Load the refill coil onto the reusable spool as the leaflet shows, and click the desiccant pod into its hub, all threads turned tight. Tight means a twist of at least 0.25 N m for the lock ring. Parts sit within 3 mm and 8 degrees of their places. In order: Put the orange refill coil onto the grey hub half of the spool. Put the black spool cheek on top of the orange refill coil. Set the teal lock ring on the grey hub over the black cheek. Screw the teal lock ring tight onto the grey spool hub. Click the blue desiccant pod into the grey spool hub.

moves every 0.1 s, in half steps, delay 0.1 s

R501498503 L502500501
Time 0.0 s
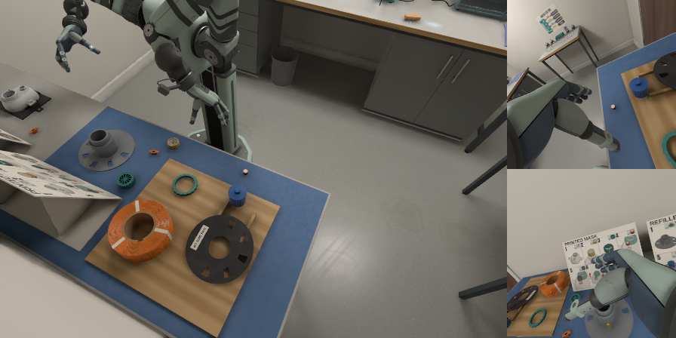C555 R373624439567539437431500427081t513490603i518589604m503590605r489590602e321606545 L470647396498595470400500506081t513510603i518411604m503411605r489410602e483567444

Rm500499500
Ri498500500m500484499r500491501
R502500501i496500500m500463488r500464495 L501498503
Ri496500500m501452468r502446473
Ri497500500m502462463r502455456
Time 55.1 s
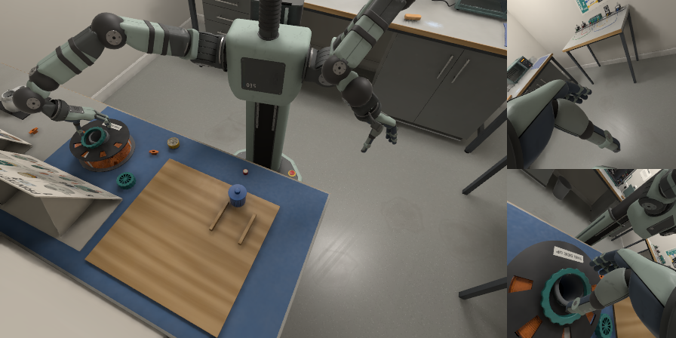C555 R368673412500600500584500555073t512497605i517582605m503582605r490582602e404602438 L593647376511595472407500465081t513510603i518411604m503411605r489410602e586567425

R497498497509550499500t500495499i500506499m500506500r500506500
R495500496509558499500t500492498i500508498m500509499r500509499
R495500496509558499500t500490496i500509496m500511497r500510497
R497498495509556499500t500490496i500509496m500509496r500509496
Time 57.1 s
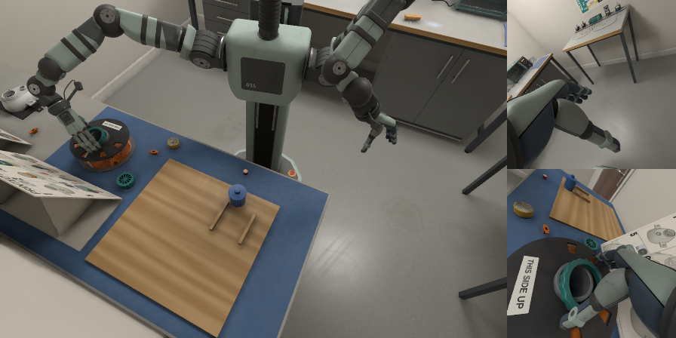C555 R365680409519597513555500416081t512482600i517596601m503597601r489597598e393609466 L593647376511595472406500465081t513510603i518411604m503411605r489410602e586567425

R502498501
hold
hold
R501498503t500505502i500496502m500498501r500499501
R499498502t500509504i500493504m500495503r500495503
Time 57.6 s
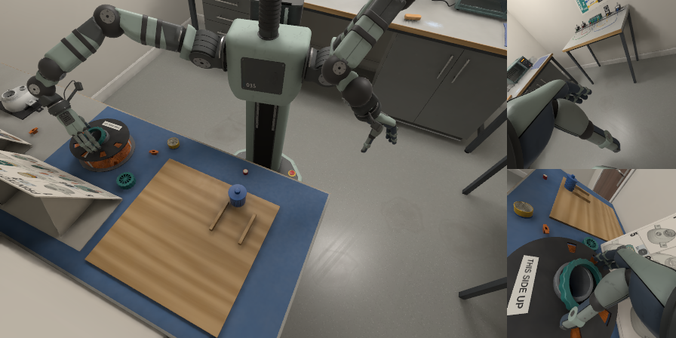C555 R365680409519597513555500416081t512482600i517596601m503597601r489597598e393609465 L593647376511595472406500465081t513510603i518411604m503411605r489410602e586567425

Rt500511505i500490505m500492504r500492504
Ri500492503m500490503r500489503
R501496503t501500500m500495502r500490502
Ri500499500m500496500r500496500
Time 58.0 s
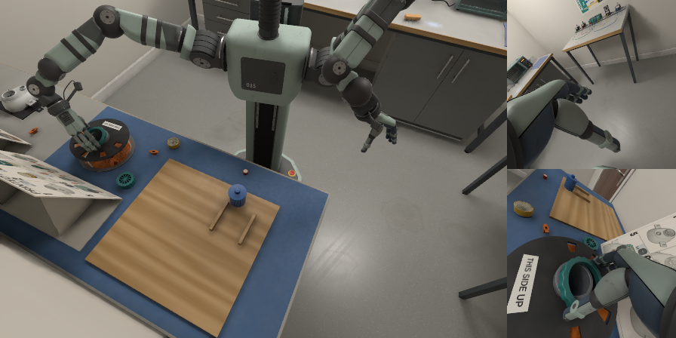C555 R365680409519597513555500416081t512491604i517588605m503589605r490590602e393610465 L593647376511595472406500465081t513510603i518411604m503411605r489410602e586567425

Rm500499500r500497500
Rt499514503i500495501m500496500r500497500
Rt500529504i500487503m500492501
Rt500540502i500481503m500489501
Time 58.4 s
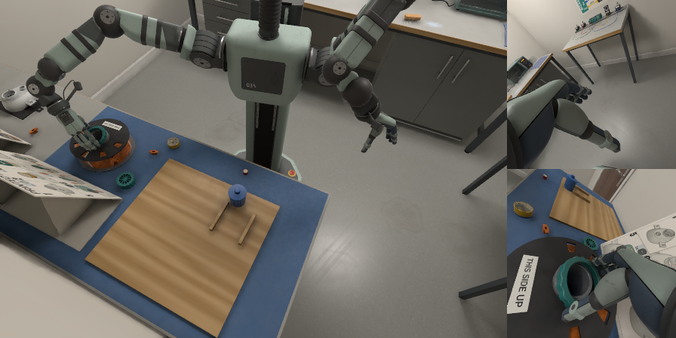C555 R365680409519597513555500416081t513489603i517585605m503585605r490583602e393610465 L593647376511595472407500465081t513510603i518411604m503411605r489410602e586567425

R504490501t501535501m500491500
R504480501t501536501i499477501m500487499r500498500
R505476504497492503500t501536501i499475502r500496500
R507480504492482504500i499474502m501485500
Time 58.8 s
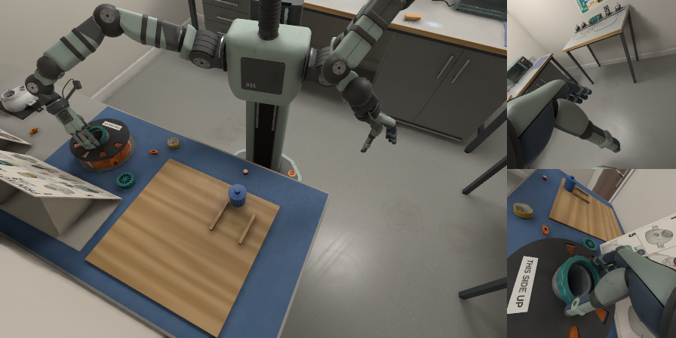C555 R365678409519597513555500416078t512495605i518587605m503585605r490581602e393609465 L593647376511595472406500465081t513510603i518411604m503411605r489410602e586567425

R509488505492474506500t501534501i499477502m501487500
R510494508491472508500t501532502i499479502m501489500r500496500
R509494510490470509500t501530502i499481502
R509494510489470509500t501528502i499482502m500490500
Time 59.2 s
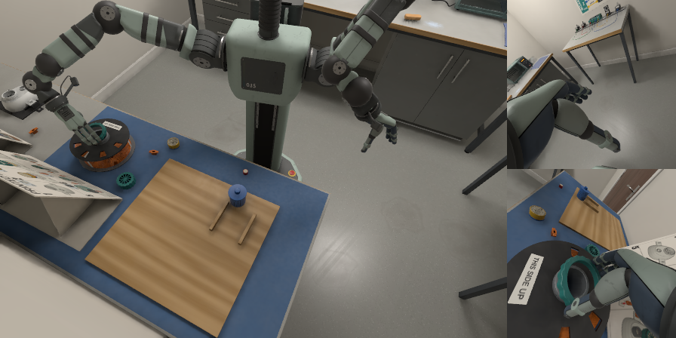C555 R366676410513599510568498427079t512493604i518585605m503584605r490579602e394606465 L593647376511595472406500465081t513510603i518411604m503411605r489410602e586567425

R510496508489470509500t500527503i499483502m500491500
R510496508490470509500t500526503r500498500
R510494508491472508500t500524503i499484502
R510494508491474508500t500524503i499485502m501492500r500499500
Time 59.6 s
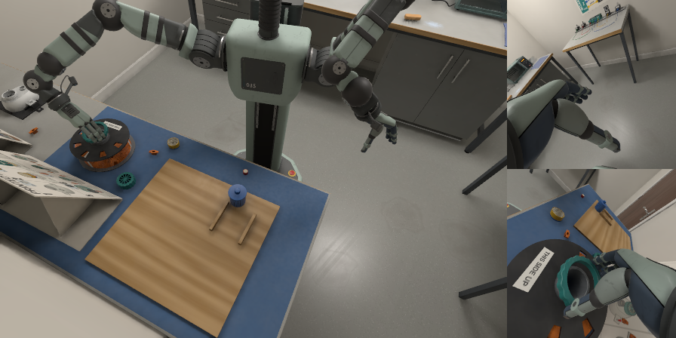C555 R367676411504600504583499445079t512492604i518585605m503583605r489578602e396603464 L593647376511595472407500465081t513510603i518411604m503411605r489410602e586567425

R506496506494482504500
hold
hold
hold
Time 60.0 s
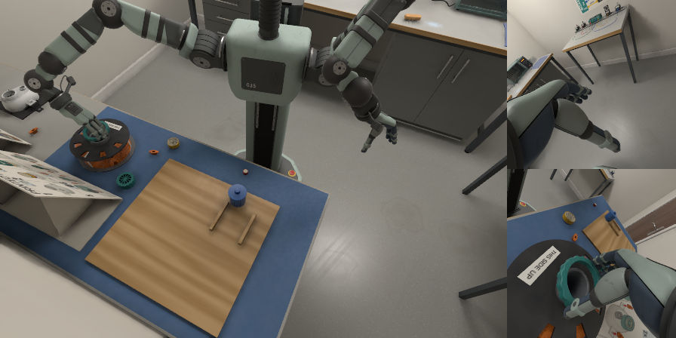C555 R368675412500600500590500457079t512492604i518585605m503583605r489578602e396601463 L593647376511595472407500465081t513510603i518411604m503411605r489410602e586567425

R501510498499500502500t500523503i499486502r501499500
R499520496
R499520497
R500514500
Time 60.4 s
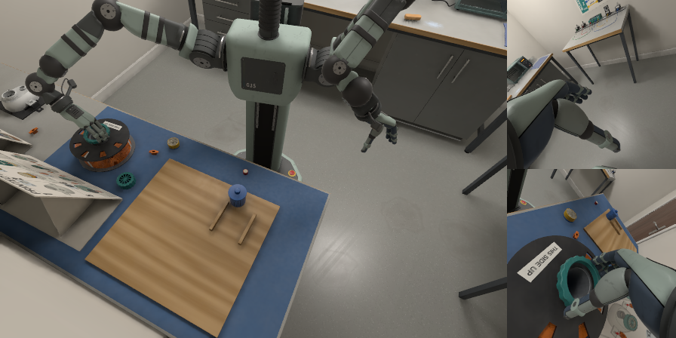C555 R367678411500600500590500457079t512492604i518585605m504583605r490578602e396602462 L593647376511595472406500465081t513510603i518411604m503411605r489410602e586567425

R502510501
R504508501
R501506503
hold
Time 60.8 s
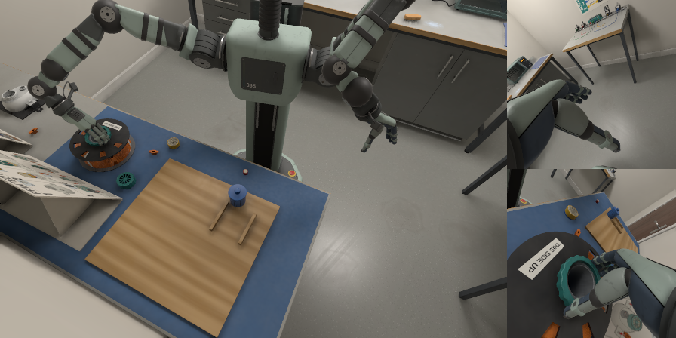C555 R367681411500600500590500457079t513492604i518585605m504583605r490578602e395604462 L593647376511595472406500465081t513510603i518411604m503411605r489410602e586567425

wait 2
R502500501t500525503i498483502m500491501r500497501
R502502501t500526503m500490501
Rt500527503i498482502
hold
R502504501t500528502i499482502
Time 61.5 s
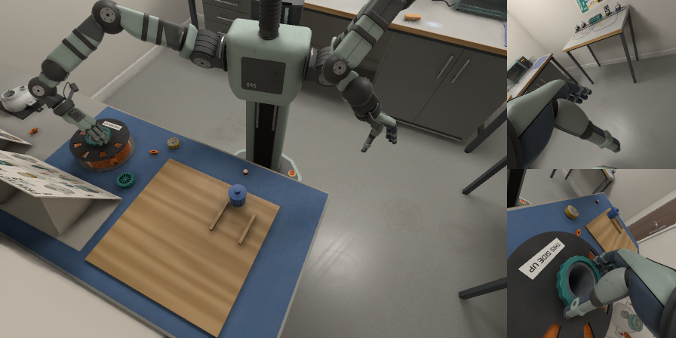C555 R367681411500600499590499457079t513492604i518585605m503583605r490578602e395605462 L593647376511595472406500465081t513510603i518411604m503411605r489410602e586567425

Rt499529502
Rt499530502i499481502
Rt499529502i499482502
R499502502501524503500t499527503
R499502502501562503500i499483502
R501504503501560503500t499525503r501498500
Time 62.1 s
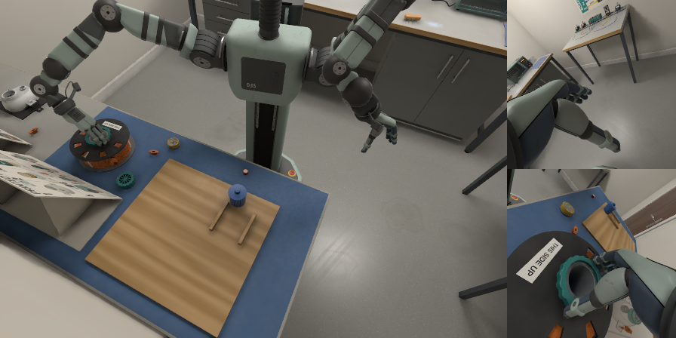C555 R367681411500600499583500445079t513493604i518585605m504583605r490577602e395604464 L593647376511595472406500465081t513510603i518411604m503411605r489410602e585567425

R501504503502528501500t499527503i498483502
Rt500529503i498482502
R502504501502502501500t500530503
Rt500531502i498481502m500490500
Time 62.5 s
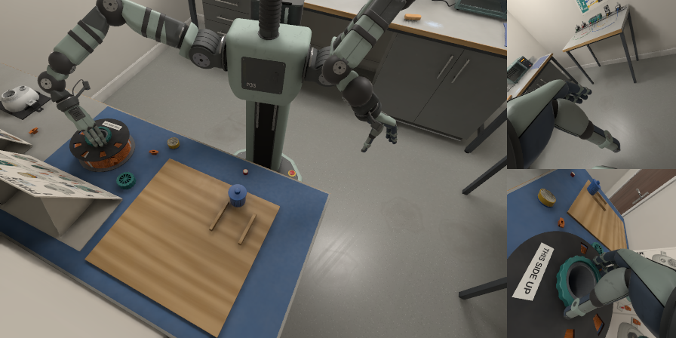C555 R367681411500600499571499429079t512492604i518584605m504583605r490577602e394604472 L593647376511595472407500465081t513510603i518411604m503411605r489410602e585567425

Rr500498500
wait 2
Rt500527503i499483502m501491501
hold
Rt500525503i498484502
Rt500526503i498484502
Rt500527503i498483502
R502498501500500500500t500516503i499490502m500495500r500499500
R502496501t500503500i500498500m500499500r500499500
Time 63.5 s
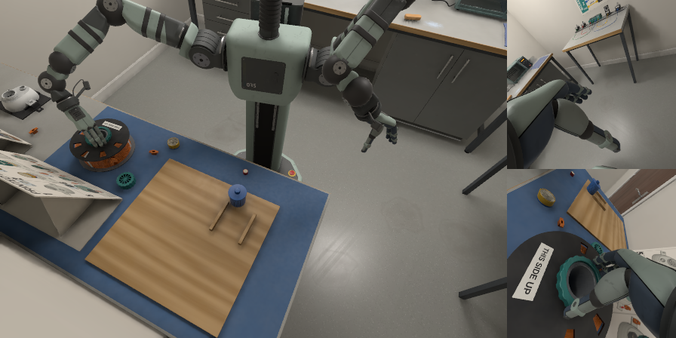C555 R367681411500600499570499429079t512492604i518584605m504583605r490577602e394604473 L593647376511595472406500465081t513510603i518411604m503411605r489410602e585567425

R502496501501500503500t500499500i500501500m500501500r500501500
hold
R504494501t499499500i500501500m500501500r500502500
Rm500501500r500502500
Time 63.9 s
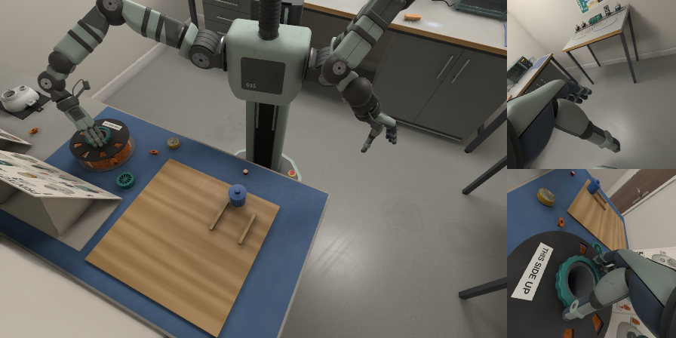C555 R367681411500600499570500429081t513490603i518586605m504584605r489578602e395604473 L593647376511595472407500465081t513510603i518411604m503411605r489410602e586567425

R501496503500486500500t500497499i500503499m500504500r500505500
R501496503500448500500t500494497i500507497m500509498r500510500
R504498501500426500500t500495497m500509498r500514498
R504500499502450501500t500497498m500506498r500511497
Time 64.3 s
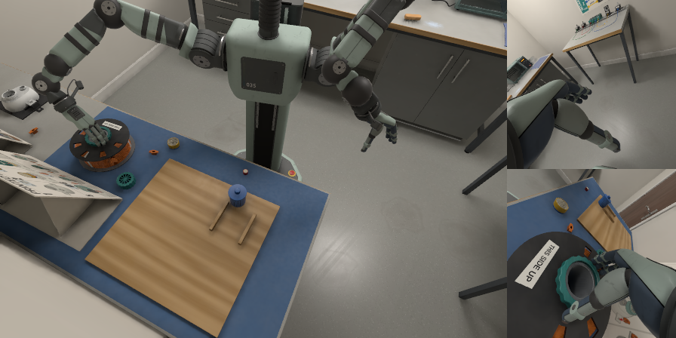C555 R367680411500600499586500449081t512486602i518590603m504590605r489586603e395603467 L593647376511595472407500465081t513510603i518411604m503411605r489410602e586567425

hold
Rt501500500
R503498505498500499500
Rr500501500
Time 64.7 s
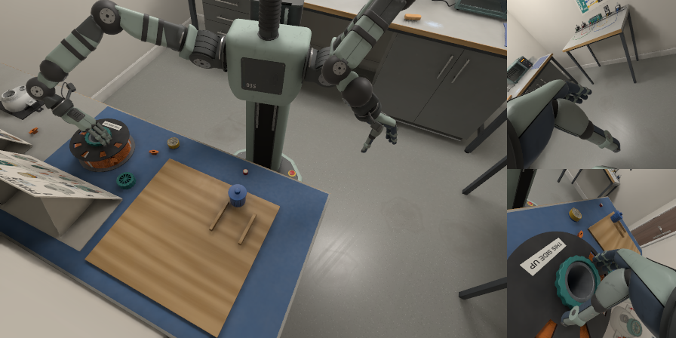C555 R367680411499600500593501462081t513485601i518593602m504594603r489594600e396604460 L593647376511595472407500465081t513510603i518411604m503411605r489410602e586567425

Rt500502501i500498501m500497501r500499501
Rt499505503i500495503m500494502r500496503
R503500503501502498500t499508504i499492504m500491502r500492502
Rt500508503i500495502m500495501r500492502
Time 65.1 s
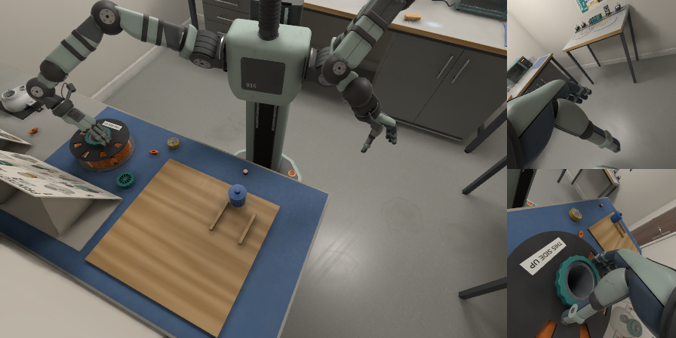C555 R367681411500600499593500462081t513487602i518591603m504590604r489592601e395604460 L593647376511595472406500465081t513510603i518411604m503411605r489410602e586567425

R503498505500500500500t500510503i499494502m500497501r500493500
Rt501523504i500488503m500494501r500495500
R502500501t501538502i499479504m500490501
R502502501t502539501i500478504m500490501
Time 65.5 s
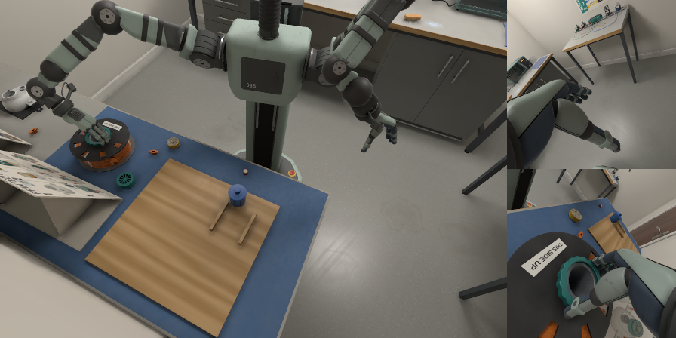C555 R367680411500600500592499462080t512493604i518586605m504585606r489583602e395604460 L593647376511595472407500465081t513510603i518411604m503411605r489410602e586567425

R503504503500510500500t502540500i499476503m500488500r500498500
R501506503500546500500i499476503r500498500
R501506503502576501500
R503506503502556501500
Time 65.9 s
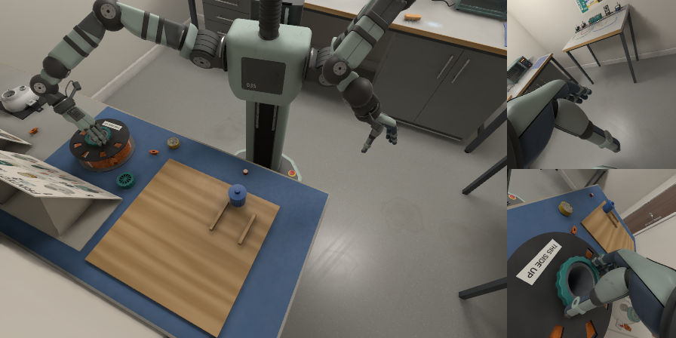C555 R367680411500600500581500442078t512494605i518585605m504584606r489581602e395604465 L593647376511595472406500465081t513510603i518411604m503411605r489410602e586567425

hold
hold
R502506501500502500500
hold
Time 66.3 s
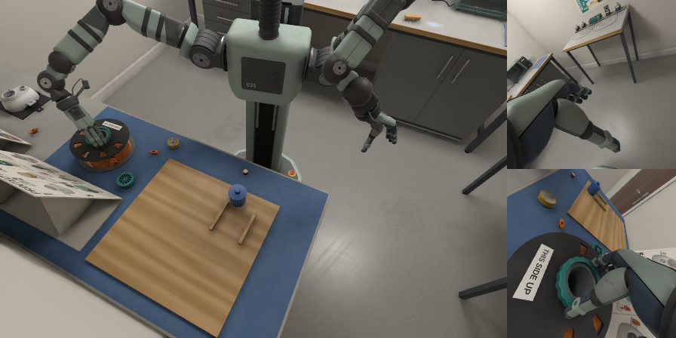C555 R367680411500600500571499429078t511493604i518584606m503583606r489581602e395604472 L593647376511595472406500465081t513510603i518411604m503411605r489410602e585567425

hold
R501506503502500501500
Rt504541500i499478502m500491500
hold
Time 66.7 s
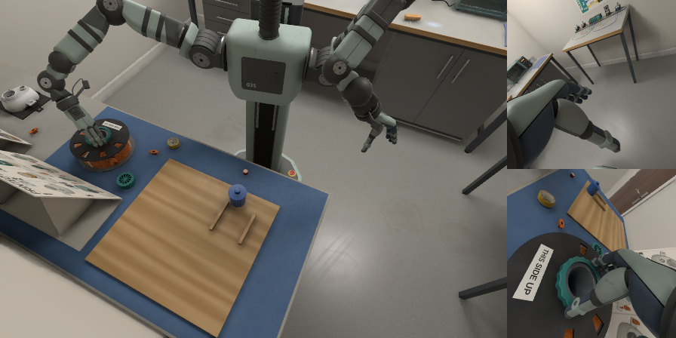C555 R367680411501600499571499429078t511493604i518585606m503583606r489581602e395604472 L593647376511595472406500465081t513510603i518411604m503411605r489410602e585567425

hold
R501498503t502525503i499487503m500494500
R501496503t500504501i500498501m500499500
R502496501t500499500i500501500m500501500r500501500
R504494501
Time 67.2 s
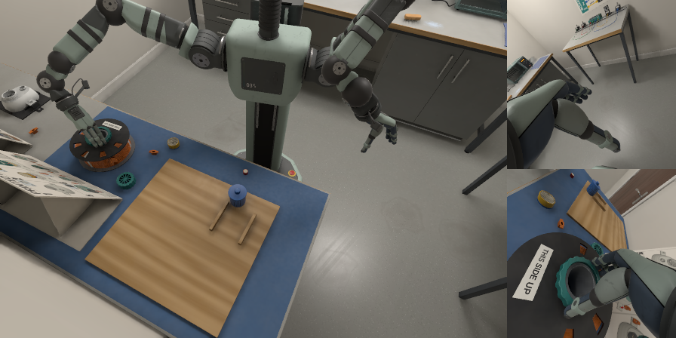C555 R367680411501600500570499429080t512492604i518586605m503584606r489581602e395604472 L593647376511595472407500465081t513510603i518411604m503411605r489410602e585567425

Rt500499500i500501500m500501500r500502500
Rr500502500
Rt500496499i500504498m500504500r500505500
R501498503500496500500t500494497i500508496m500508497r500509499
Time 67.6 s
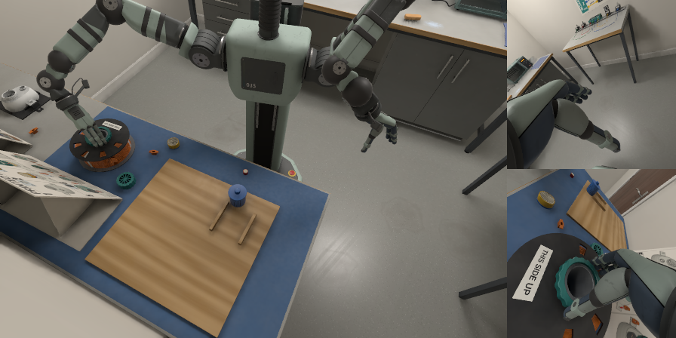C555 R367680411500600500570500429081t512491604i518586605m503585606r489583602e395603473 L593647376511595472406500465081t513510603i518411604m503411605r489410602e586567425

R501498503500470500500i500508496m500508497r500511498
R504498501498450499500i500506497
R504498499500462500500t501499499
R502498501500486500500r500501499
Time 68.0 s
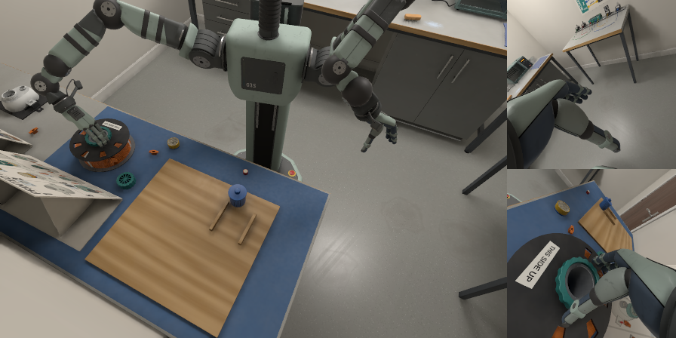C555 R367680411501600500585499448081t512485601i518591604m503594603r489594600e395603466 L593647376511595472406500465081t513510603i518411604m503411605r489410602e586567425

Ri500503498
hold
hold
hold
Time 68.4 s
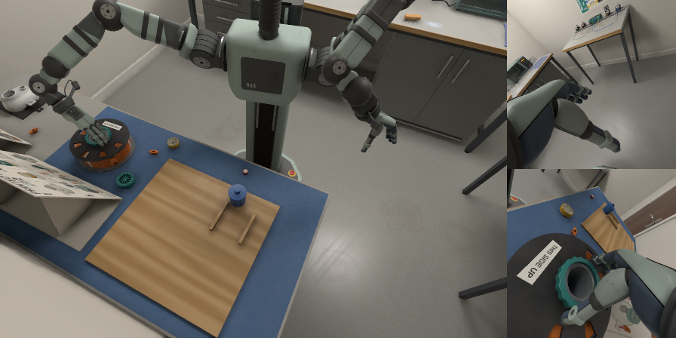C555 R367680411501600500587499450081t513485601i518590604m503594603r489594600e395603464 L593647376511595472407500465081t513510603i518411604m503411605r489410602e586567425

R504500501t500502502i500496502m500497502r500497502
R504504501499500502500t500506503i500494501m500494502r500494503
R502504501t500509504i500495501m500490502r500491502
Rt500506502m500495501r500495501
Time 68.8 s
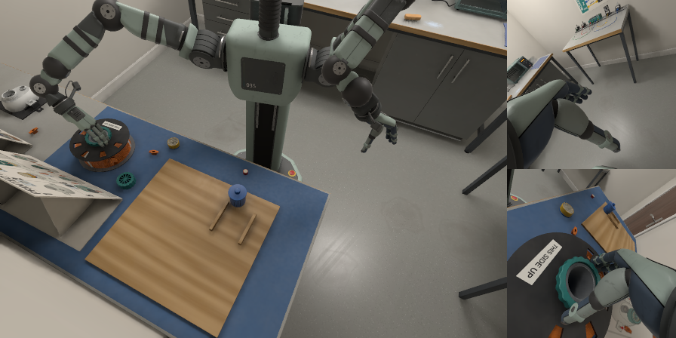C555 R368681411500600500587500450081t513488602i518586605m503590604r489591602e395603464 L593647376511595472407500465081t513510603i518411604m503411605r489410602e586567425

Ri500500501m500497500r500496500
R501500503t500499500i500498501r500496500
R504502501t500512503i500488503m500495501r500492500
R504502501t500528504i499479503m500490501
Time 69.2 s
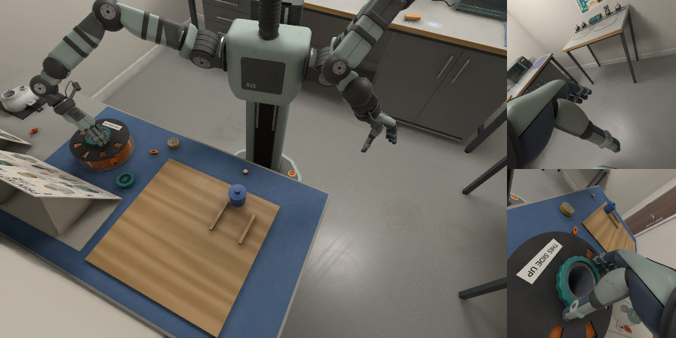C555 R367681411500600500587500450081t513490603i518587605m503586605r489584602e395604464 L593647376511595472406500465081t513510603i518411604m503411605r489410602e586567425

R501502503502522501500t501540502i499474502m500487501r500496500
R501504504502554501500t502540501m500489500
R501504503500548500500t502540501i499475501m500488500r500498500
Rt502540501
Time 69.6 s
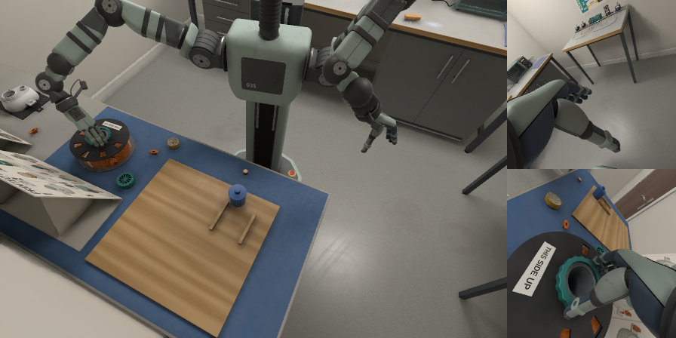C555 R367681411499600500572500431079t512492604i518585605m503583606r489579602e395603470 L593647376511595472406500465081t513510603i518411604m503411605r489410602e586567425

Rr500499500
Rt503538501m501489500
hold
Rt502537502i498477501
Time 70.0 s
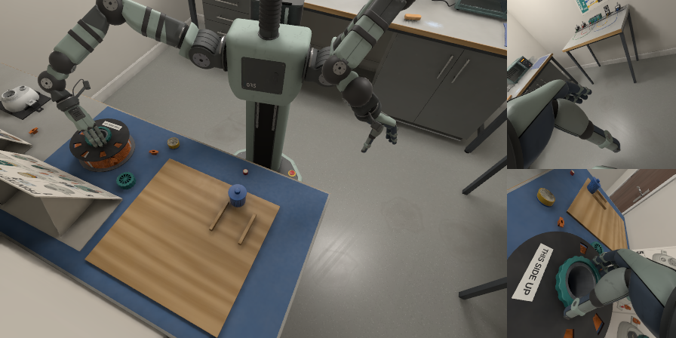C555 R367681411499600500570500428079t512492604i518584605m503583605r489578602e395603472 L593647376511595472406500465081t513510603i518411604m503411605r489410602e585567425

Rt502535502m501490500
Rt502533502i498479501
Rt502532503m500491500
hold
Rt502530503i499481502m500492500
Rt502532503i499480502
R501498503500500500500t501519503i499488501m501495500
Rt500503501i500498500m500499500
R503496503t500499500i499500500m500501500r500501500
R503494503498502499500i500501500
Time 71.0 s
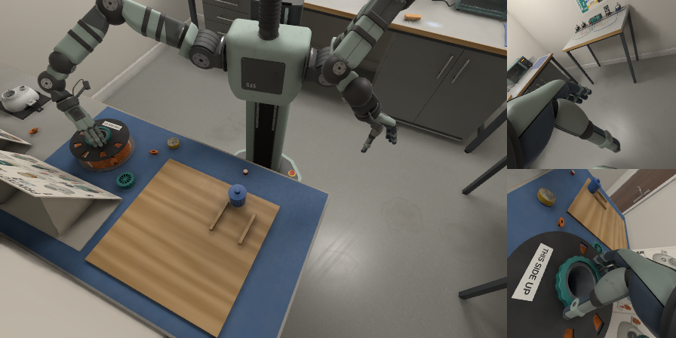C555 R367681411499600500570501429081t513491604i518585604m503583605r489578602e395603472 L593647376511595472407500465081t513510603i518411604m503411605r489410602e585567425

Rt500499500r500502500
Ri500500501m500501500r500502500
R502496501500492500500t500496498i500503500m500504500r500505500
R502496501500474500500t500492496i500508497m500511498r500510500
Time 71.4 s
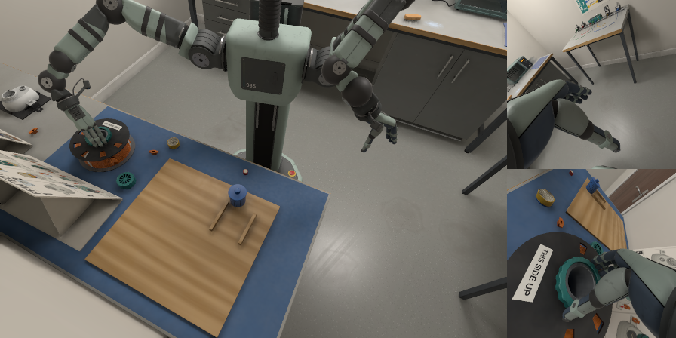C555 R367680411500600500570500429081t513489603i518587605m503585605r489580602e395603473 L593647376511595472406500465081t513510603i518411604m503411605r489410602e586567425

R504498501500466500500t500494497i500507497m501509498r500513498
R504500501500478500500t500497499i499504498m501506498r500511497
R502498501500494500500t500501500r500506498
Rt501501500
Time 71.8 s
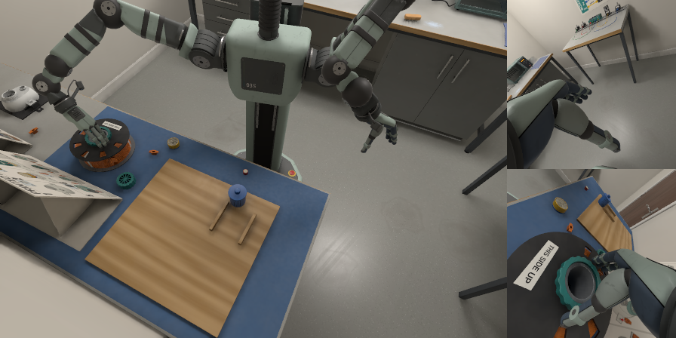C555 R367680411500600500582500442081t513483600i518591603m503594603r489593600e395603467 L593647376511595472406500465081t513510603i518411604m503411605r489410602e586567425

Rt500501500i500503498
hold
Rt500498499i501500500m500498501r500499501
R501500503t500502501i500495502m500494502r500495502
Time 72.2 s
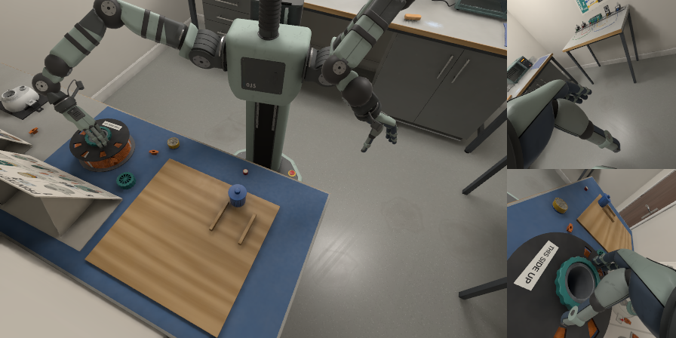C555 R367680411500600500581500442081t513485601i517590604m503594603r489594600e395603467 L593647376511595472406500465081t513510603i518411604m503411605r489410602e586567425

R501502504t500505503i500494502m500491502r500492502
Rt500509504i500495501m500494501r500494501
Rt500511503i501500500m500496500r500496501
Rt500505502i500501500m500495500r500495500
